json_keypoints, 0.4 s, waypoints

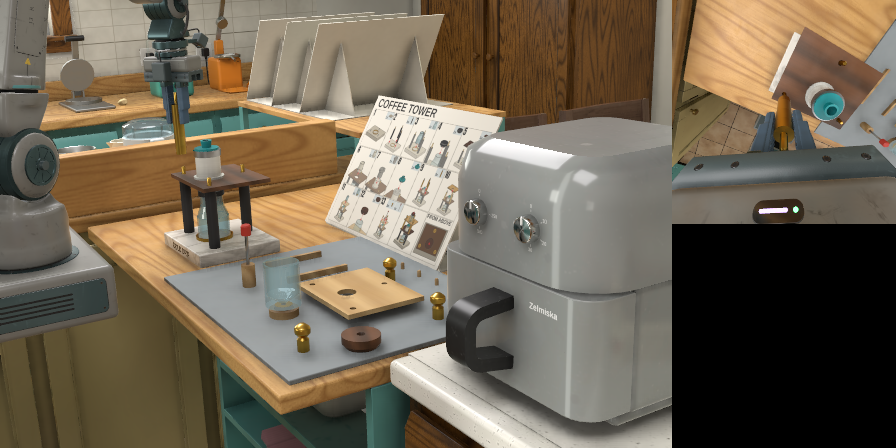R 414 219 1156, 1 0 -100, 53 -85 1, 21. Base. Camera -154 -1482 1422, 46 85 -27, 87 -48 -5
{"arm": {"points": [412.8, 219.3, 1275.9, 403.0, 236.6, 1155.8, 425.0, 201.7, 1156.1]}, "base": [0.0, 0.0, 0.000]}

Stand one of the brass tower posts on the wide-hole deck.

{"arm": {"points": [412.7, 218.4, 1271.8, 408.5, 227.6, 1151.8, 419.4, 210.2, 1151.8]}, "base": [0.0, 0.1, 0.000]}
